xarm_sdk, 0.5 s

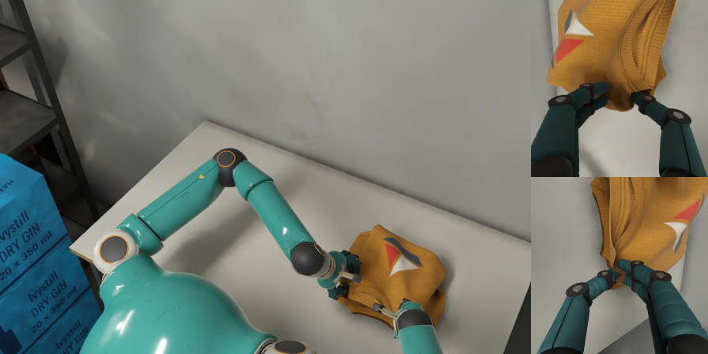R 427 -326 83, 53 28 -80, 81 11 58, 0, tips 0 -7 146, 12 5 147, -12 7 148. L 445 -163 93, 56 -14 -81, -83 -10 -55, 32, tips 0 25 145, 12 -24 147, -12 -25 146. Camera -362 -589 1327, 55 46 -70, 60 -80 -5
right.set_servo_cartesian([427.2, -325.6, 82.8, 144.0, -9.7, 104.8])
right.set_gripper_position(0)
right.move_thumb(0.0, -7.0, 146.4)
right.move_index(11.5, 5.0, 146.7)
right.move_middle(-11.5, 6.7, 147.9)
left.set_servo_cartesian([444.9, -162.8, 93.2, -145.8, -10.0, -89.6])
left.set_gripper_position(216)
left.move_thumb(0.0, 25.0, 145.4)
left.move_index(11.5, -23.8, 146.5)
left.move_middle(-11.5, -24.6, 146.1)

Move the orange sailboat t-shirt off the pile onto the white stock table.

right.set_servo_cartesian([427.2, -325.6, 82.5, 144.1, -9.7, 104.8])
right.move_thumb(0.0, 24.9, 125.5)
right.move_index(11.5, -18.6, 133.1)
right.move_middle(-11.5, -20.3, 132.9)
left.set_servo_cartesian([438.3, -163.7, 90.0, -146.3, -10.2, -89.5])
left.set_gripper_position(106)
left.move_thumb(0.0, 15.6, 145.4)
left.move_index(11.5, -14.5, 146.5)
left.move_middle(-11.5, -17.8, 146.1)
